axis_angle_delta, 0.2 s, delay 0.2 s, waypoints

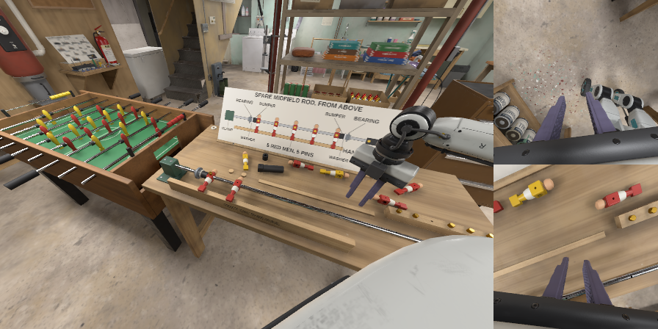R 287 -484 925, 0 1 -100, -97 -24 -1, 30. L 239 418 965, -12 -6 -99, 47 -88 -1, 42. Base. Head -25 42. Camera 146 -35 1351, 67 -31 -67, -42 -91 0

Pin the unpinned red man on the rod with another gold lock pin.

right position: -10.4 -13.2 -0.9; rotation: -0.02 0.01 -1.00 35.5
left position: -0.1 0.0 0.0; rotation: 0.86 0.01 -0.52 0.1
base: 0.0 0.0 0.0
